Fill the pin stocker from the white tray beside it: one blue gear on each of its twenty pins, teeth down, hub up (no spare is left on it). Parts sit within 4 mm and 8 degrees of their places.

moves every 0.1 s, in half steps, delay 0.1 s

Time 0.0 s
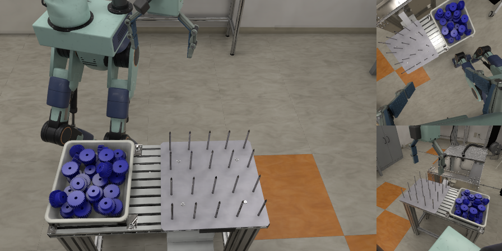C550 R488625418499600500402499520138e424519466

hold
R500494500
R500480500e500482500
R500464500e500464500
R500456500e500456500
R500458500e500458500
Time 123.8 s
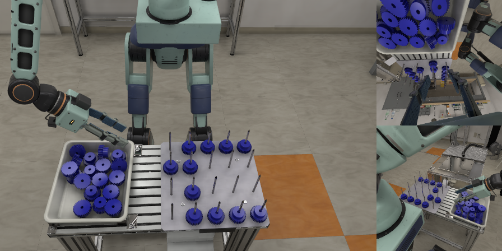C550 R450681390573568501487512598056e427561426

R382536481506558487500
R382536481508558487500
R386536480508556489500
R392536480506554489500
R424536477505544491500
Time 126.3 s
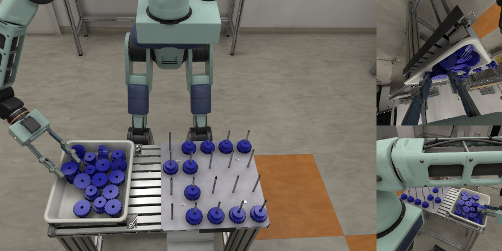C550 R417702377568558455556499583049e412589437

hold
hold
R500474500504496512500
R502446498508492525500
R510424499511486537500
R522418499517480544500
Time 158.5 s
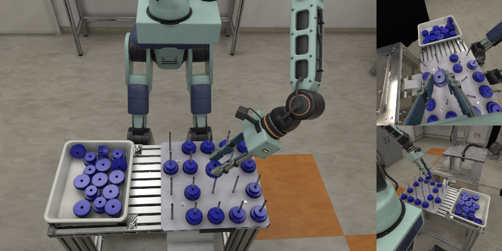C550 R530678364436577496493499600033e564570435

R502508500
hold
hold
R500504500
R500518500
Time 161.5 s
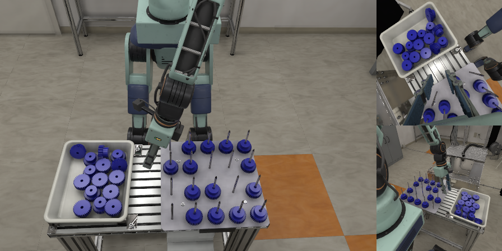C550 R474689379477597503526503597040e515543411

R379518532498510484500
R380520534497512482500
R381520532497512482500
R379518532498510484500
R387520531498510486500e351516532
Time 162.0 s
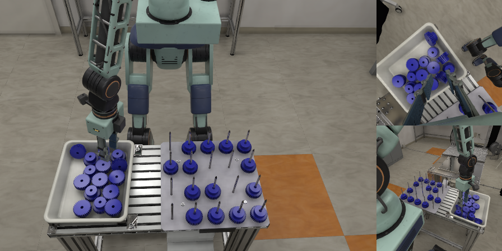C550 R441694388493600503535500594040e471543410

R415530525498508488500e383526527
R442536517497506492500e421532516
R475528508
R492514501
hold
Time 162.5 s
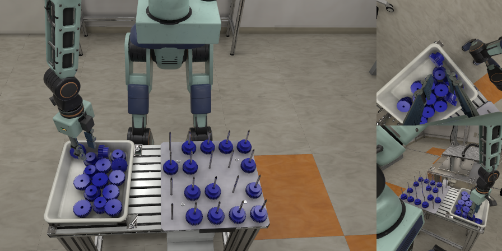C550 R428701392500600502539499592040e452549413

hold
R500500502
hold
R500502500
R500516500
R500530502
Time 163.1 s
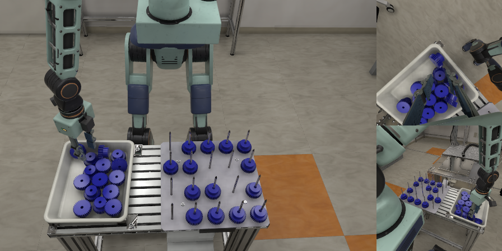C550 R428703392499600501539499592040e452550413

R500534502
R498528498
R500516500
hold
hold
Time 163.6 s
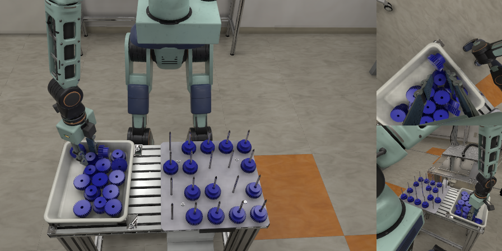C550 R428709392499600502539499592040e450555411

R500500500500500500484
hold
hold
hold
hold
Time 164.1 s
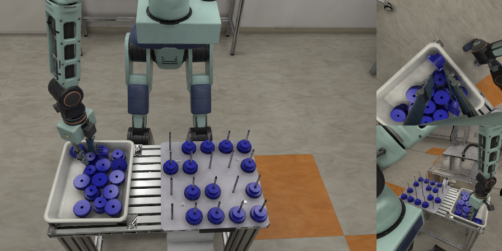C550 R428709392499600501539499592033e450555411

hold
hold
hold
R501474490
R505444479
R520418469500496500500
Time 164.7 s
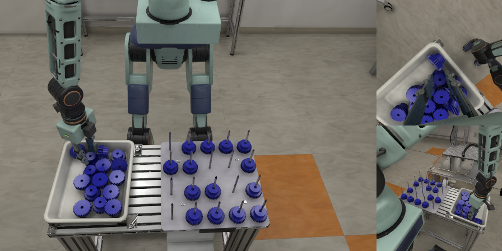C550 R428705390499600501539499592033e453551412

R539412464502490500500
R574432465502482500500
R605460472500476500500
R618480477500472500500
R622484476502470498500
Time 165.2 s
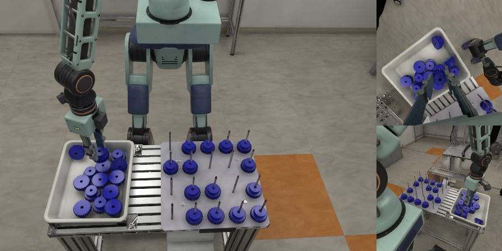C550 R447688382499600501525499597033e472538413

R620486476502470498500
R618486479500470498500
R620486480500470498500
R622484478500470498500e566490507
R620484476500470500500e564494507
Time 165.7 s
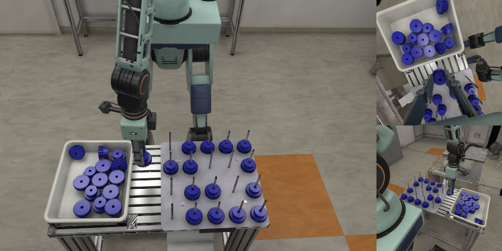C550 R477684377499600501499499600033e489535413

R618486477500470500500
R620486478500470498500
R620486478500470498500
R620486478500472498500
R618486479500472498500
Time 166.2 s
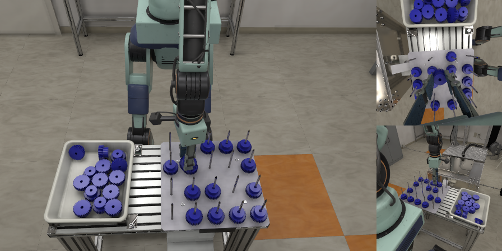C550 R510680370499600501470499595033e507534416

R616486479500470498500
R612488479498472498500
R588506483498478500500
R559520487500486500500
R527522494500494498500
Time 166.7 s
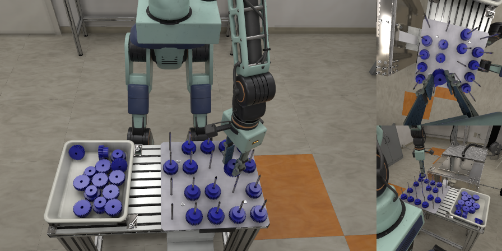C550 R540678365499600501447499585033e521539417

R508512499
R500504500
hold
hold
hold
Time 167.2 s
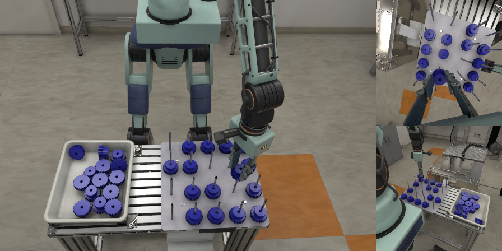C550 R543681364499600500445499583033e523542415

R500516500500500502500
R500536500
R500558500498500502500
R500574498
R500586500
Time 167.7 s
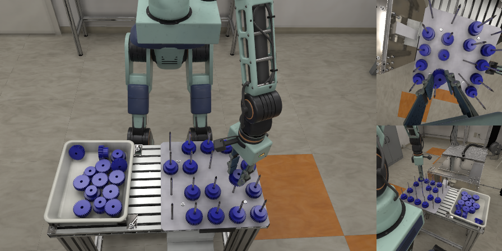C550 R543691364498600500445499583033e526547413

R500588500
R500568500
R500542500500500500510
R500518502
hold
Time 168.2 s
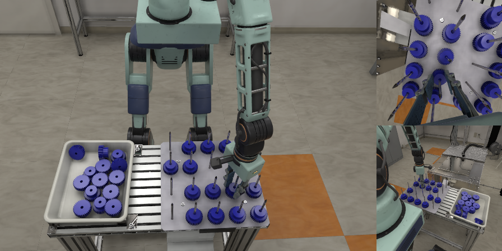C550 R543709364497600501445498583042e529563406

hold
hold
hold
R500472500
R496440501500498500512
R479412505500496502500
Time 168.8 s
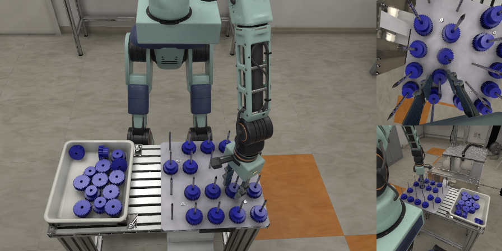C550 R543704364498600500445499583043e528557408

R453404511503492506500e464422530
R426418517505486509500
R403444524508484513500
R391464528510482515500
R385472529510480515500
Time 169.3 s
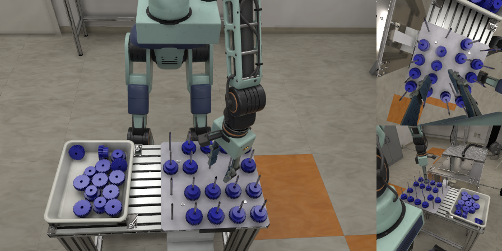C550 R525684369490599503436491576055e518540415

R385476529508480515500
R385478529509480517500
R383482529509480517500
R381488530509480517500
R383490531509480517500
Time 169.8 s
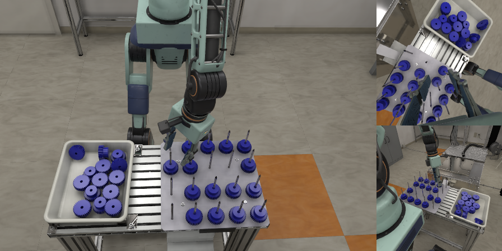C550 R493678377476597507425477561055e510534417

R385494531509480517500
R383498529508480515500
R383502529508480515500
R381506532509480517500
R385512531509480517500
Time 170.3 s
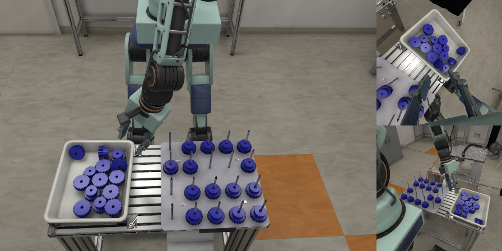C550 R461677385461592508419462544055e505534415

R387526529506482515500
R391544526504484512500
R402564520503488510500
R415578514503492508500
R433580510
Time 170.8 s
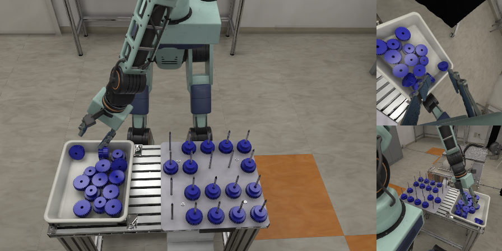C550 R434686392452587507418452530055e503546406

R452570505
R474546502
R490520499
hold
hold
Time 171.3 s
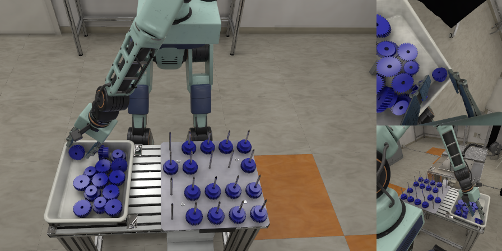C550 R423701393450586507418450528055e500563397

hold
R492516501
R484530502
R482532503
R486524502
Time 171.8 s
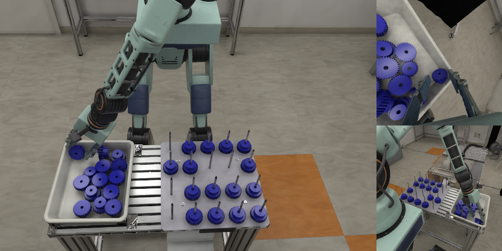C550 R421704394450586507418450528055e499567396

R492512501
R498504500
R500500500
R500500500500500500484
hold
hold
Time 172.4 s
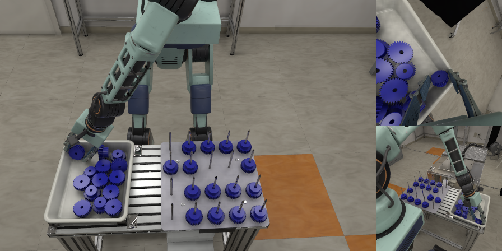C550 R419708394450586507418450528055e498570394

hold
hold
hold
hold
hold
hold
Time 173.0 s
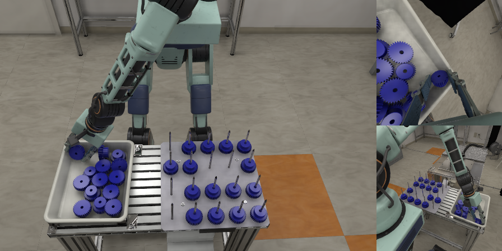C550 R419708394450586507418450528049e498570394

hold
R502480500507496491500
R506456497515492482500
R525442480520488471500e337386562
R549442460523486466500
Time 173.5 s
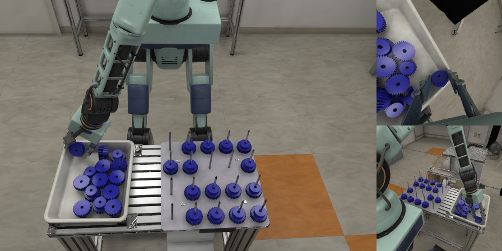C550 R422701393460591513411458519049e478555401

R571458445520488471500
R590484438517490475500
R600500437515492480500
R600502439514492482500
R598502439512492482500
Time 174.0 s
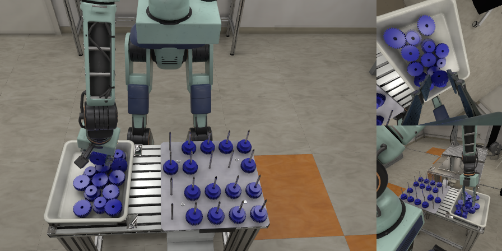C550 R446695376479594526403477505049e467554404

R598502439512492482500
R600502439513492480500
R596504441513494480500
R596510439512494482500
R589520444512492484500
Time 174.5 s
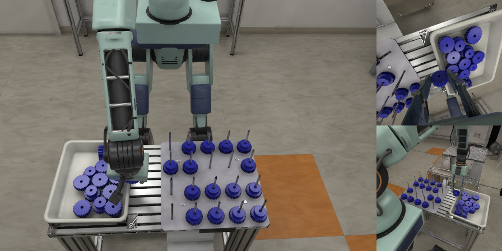C550 R472696360493593537400493496049e472569396

R563540462508494489500
R533556479503498493500
R511544492499500496500
R502520498
hold
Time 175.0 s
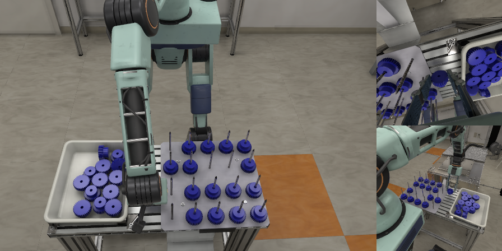C550 R482706354497591541400500493049e476585392

hold
hold
R500512500
R500522500
R500518500
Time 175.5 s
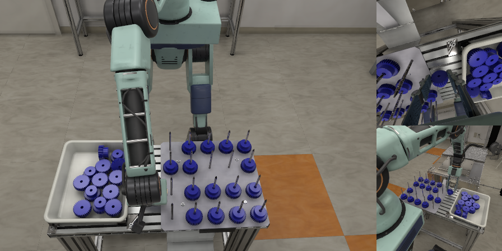C550 R482708354497591540400500493049e476586392

R500508498500500500512
hold
hold
hold
hold
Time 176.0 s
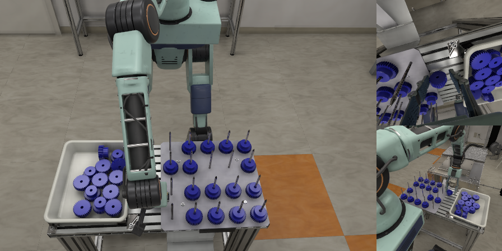C550 R482710354497591541400500493061e476588392

hold
R499500504488500500500e481464507
R499498508474500500500
R498496512461500498500
R500498514451500497500
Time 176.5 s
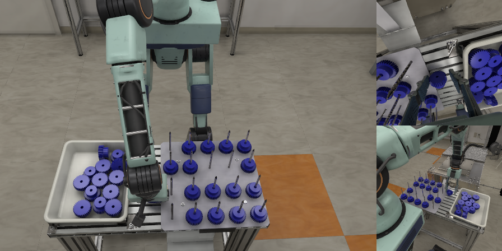C550 R481710356498597524400499493061e472575395

R498498516447500496500
R501498518447500496500
R505500518447500496500
R509502519449500495500
R506502515449500495500
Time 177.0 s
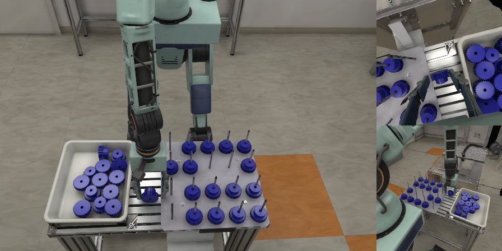C550 R482710361502597474400500494061e486556399

R502502512447500496500
R498502512445500498500
R497502510445500500500
R497504510451500499500
R499506508462500500500
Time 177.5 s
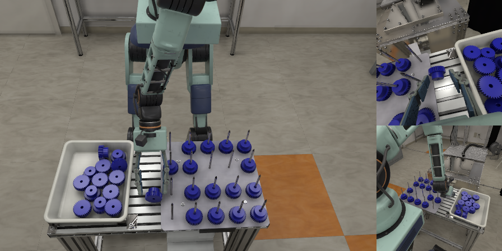C550 R482710364505576435400501493061e501570395

R501506506476500500500
R500504502488500500500
hold
hold
R502502500
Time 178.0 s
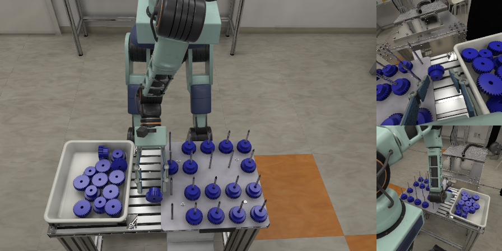C550 R482711365505565424400500493061e500584392

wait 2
R506500499500504500500
R512500500500508500463
R510500501500508500500
R504500501
hold
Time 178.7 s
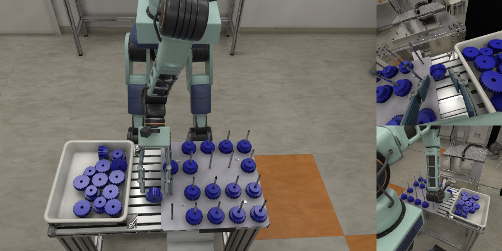C550 R484711365502565424400500498048e502583392

hold
hold
hold
hold
hold
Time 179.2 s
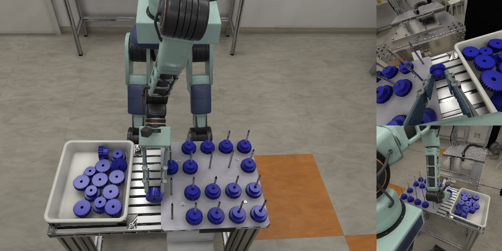C550 R484711366502565424400500498033e502583392

hold
R494474503510500501500
R487444508520500501500
R480416515533500503500
R476400518539502504500
R485396520543504506500e504322598
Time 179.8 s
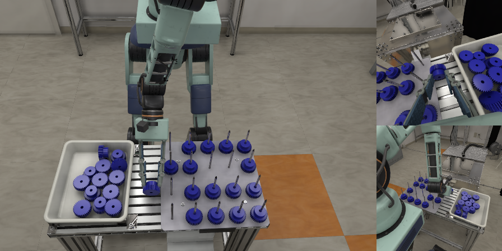C550 R480697367500578437400499498033e500552402

R495400521546504509500
R515410522550504513500
R535424521552502513500
R556442520552502513500
R576458519554500508500
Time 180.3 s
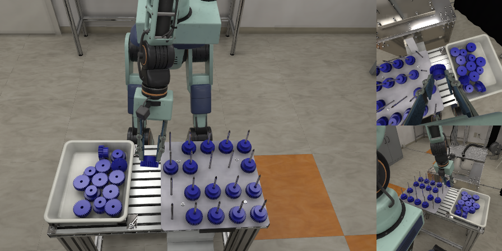C550 R484673373490597477401489498033e496524425

R590474521555500502500
R592488521556500496500
R594502523557500492500
R596514522557500488500
R594526523555502488500
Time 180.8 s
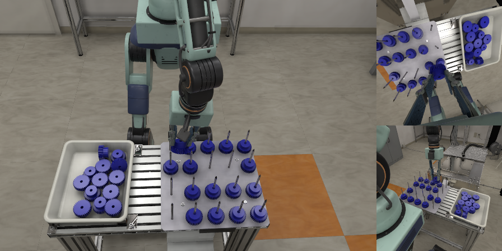C550 R507668379489595528401491493033e496537412

R592532523555504490500
R576540519546504493500
R553548514530502498500
R530540510516502498500
R515524504
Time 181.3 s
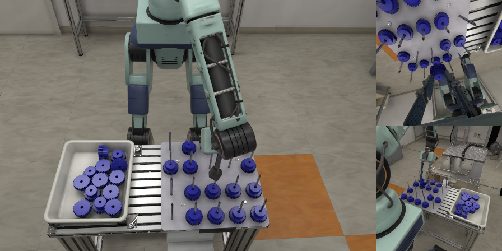C550 R525677384494578562400498493033e502561398

R504510501
R500504500500500500500
hold
R500500500
hold
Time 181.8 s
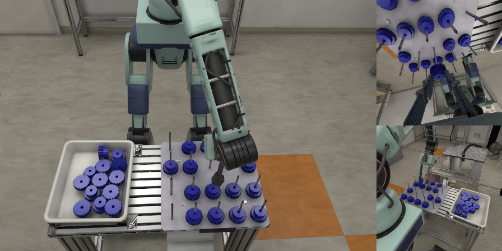C550 R527680384495576565400499494033e503565397

R500510500
R500528500502500500500
R500550500
R500568500
R500582500
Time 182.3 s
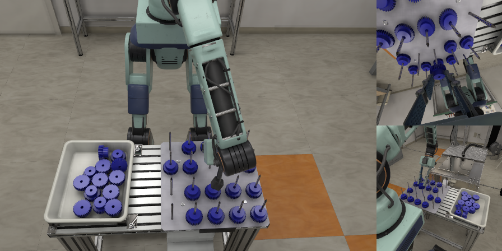C550 R527688384495575566400500493033e504574394

R500592500
R500580500
R500554500498500500510
R500528500
hold
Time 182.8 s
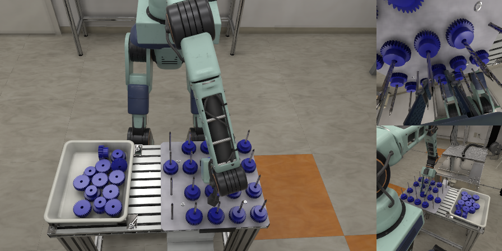C550 R527708385495575566400499493040e506589392

hold
hold
hold
R500470500
R500436500500500500496
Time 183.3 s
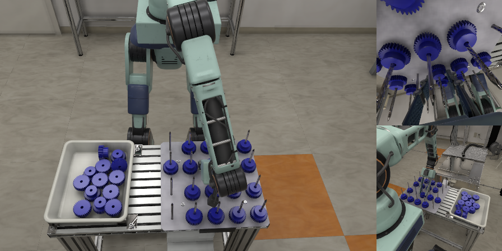C550 R527707385495576565400499493043e506587392

R494404499500498498500
R482386501498494498500
R452390503492484497500
R422410505487474494500
R396432505485466492500
